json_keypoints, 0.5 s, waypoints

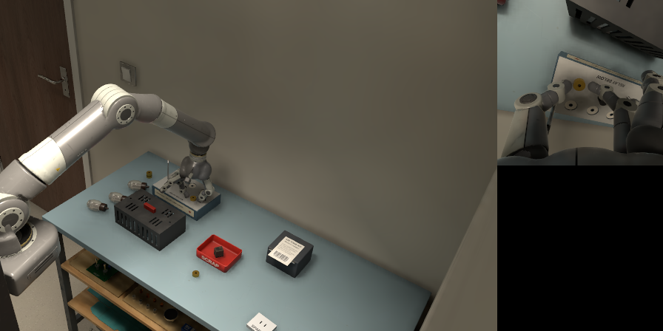R 688 -235 77, 0 7 -100, -6 100 7, 28, tips 0 -27 175, 30 111 167, 0 25 177, -30 109 169. Base. Camera -629 -861 1272, 77 25 -58, 37 -93 9
{"arm": {"points": [688.1, -243.1, 196.7, 689.3, -259.3, 75.4, 686.3, -211.1, 78.6], "thumb": [0.0, -27.0, 175.1], "index": [30.3, 110.9, 167.4], "middle": [0.0, 24.7, 177.4], "ring": [-30.3, 108.8, 169.0]}, "base": [0.0, 0.0, 0.000]}

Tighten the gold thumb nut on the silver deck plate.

{"arm": {"points": [688.5, -244.1, 195.9, 688.9, -254.8, 74.8, 686.5, -215.7, 77.7], "thumb": [0.0, -23.4, 175.8], "index": [30.3, 123.2, 158.1], "middle": [0.0, 17.1, 176.9], "ring": [-30.3, 123.6, 157.6]}}
